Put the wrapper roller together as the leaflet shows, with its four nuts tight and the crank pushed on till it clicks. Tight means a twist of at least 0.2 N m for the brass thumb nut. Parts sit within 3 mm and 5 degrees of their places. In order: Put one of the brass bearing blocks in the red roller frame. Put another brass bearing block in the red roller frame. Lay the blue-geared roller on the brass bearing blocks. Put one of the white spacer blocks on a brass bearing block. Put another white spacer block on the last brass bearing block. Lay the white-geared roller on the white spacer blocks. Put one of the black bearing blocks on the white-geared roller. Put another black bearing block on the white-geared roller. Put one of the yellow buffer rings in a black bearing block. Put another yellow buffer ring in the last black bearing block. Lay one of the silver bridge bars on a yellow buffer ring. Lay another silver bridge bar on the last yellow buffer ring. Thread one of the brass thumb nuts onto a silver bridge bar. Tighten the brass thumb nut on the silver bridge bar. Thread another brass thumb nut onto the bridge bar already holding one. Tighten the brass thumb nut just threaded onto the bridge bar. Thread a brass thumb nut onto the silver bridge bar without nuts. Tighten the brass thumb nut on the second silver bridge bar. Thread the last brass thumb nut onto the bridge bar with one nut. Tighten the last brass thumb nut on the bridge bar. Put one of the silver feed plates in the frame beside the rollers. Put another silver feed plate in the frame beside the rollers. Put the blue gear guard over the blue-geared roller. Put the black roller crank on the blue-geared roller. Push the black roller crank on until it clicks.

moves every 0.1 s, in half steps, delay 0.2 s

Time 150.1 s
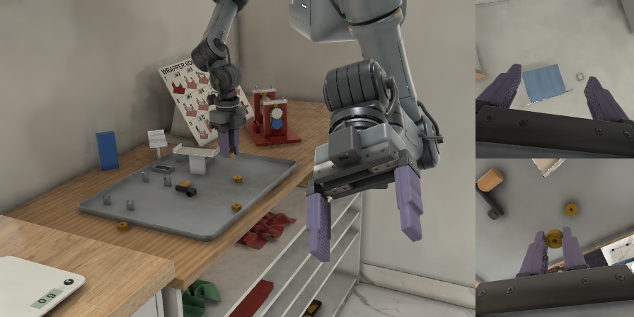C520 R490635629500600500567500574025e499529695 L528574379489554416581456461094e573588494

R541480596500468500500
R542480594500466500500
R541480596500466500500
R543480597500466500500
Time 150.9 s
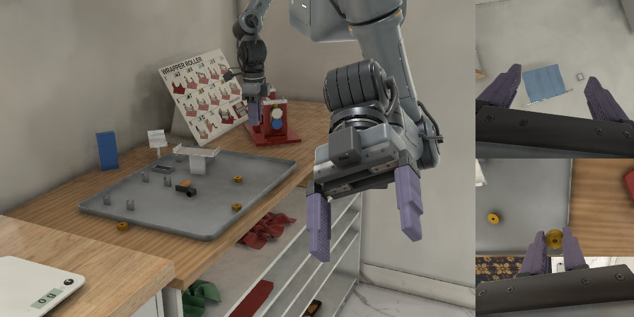C520 R509626672500600500521500598025e542497705 L528574379489554416581456461094e574588494

R541480596500466500500
R541480596500466500500
R541480596500466500500
R544480595500466500500e521470486
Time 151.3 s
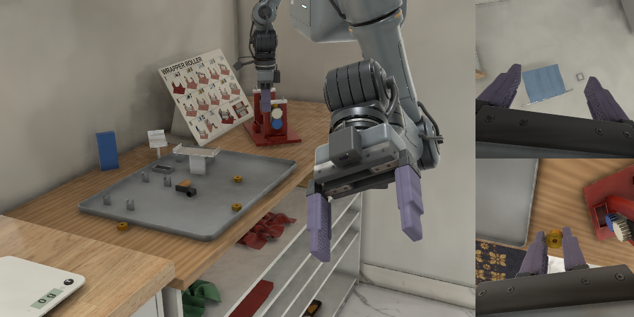C520 R517623691500600500499500600025e553486701 L528574379489554416581456461094e573588494

R540480592502468500500e519478488
R537482587502470500500e510484492
R531490570500476500500
R524498552500484498500
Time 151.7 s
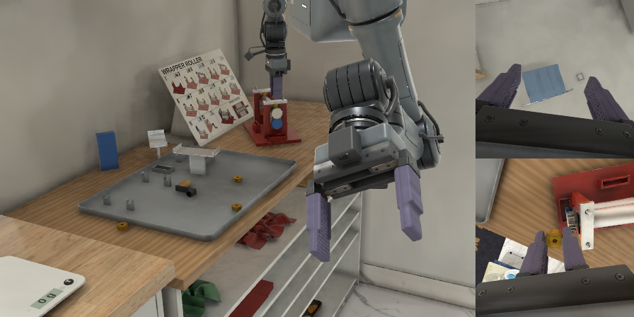C520 R526618712500600500474500596025e557480698 L529574379489554416581456461094e574588494

R512512529500490498500
R504518511500494500500
R502514502
hold
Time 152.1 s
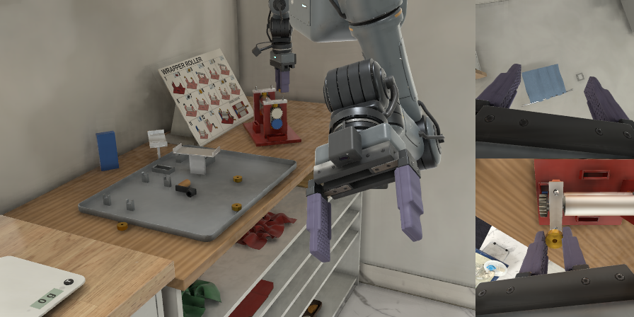C520 R531619721500600500462501593025e555481699 L528574379489554416581456461094e574588494

hold
hold
R498506500
R500512500
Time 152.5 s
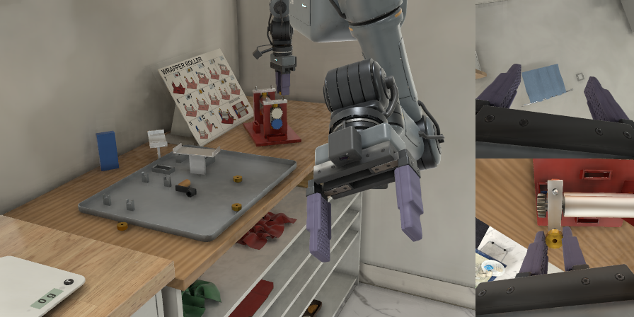C520 R531620722500600500462500593025e555482699 L528574379489554416581456461094e574588494

R500516500
R500516500
hold
hold
